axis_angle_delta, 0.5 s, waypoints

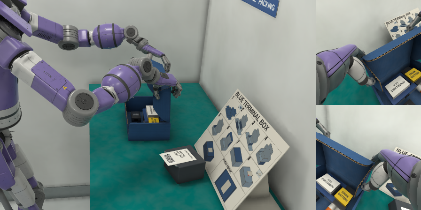R 596 -111 1034, 19 32 -93, 98 2 21, 53, tips 14 13 124, 21 80 125, 4 81 125, -12 81 122. L 643 120 1032, 6 -36 -93, -89 40 -21, 51, tips 14 -14 124, 21 -80 126, 4 -81 125, -12 -81 121. Base. Camera 97 -1344 1646, 32 84 -45, 94 -33 6

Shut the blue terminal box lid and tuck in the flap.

right position: -2.7 0.7 -0.7; rotation: 0.02 -1.00 0.02 4.3; gripper: 5.1; thumb: 0.4 0.2 -0.1; index: 0.0 0.0 0.1; middle: 0.0 -0.1 0.0; ring: 0.0 0.0 0.0
left position: -2.3 0.5 -0.4; rotation: -0.44 -0.89 -0.07 4.3; thumb: 0.4 0.0 0.0; index: 0.0 0.0 0.0; middle: 0.0 0.0 -0.1; ring: 0.0 0.0 0.0
base: 0.0 0.0 0.0
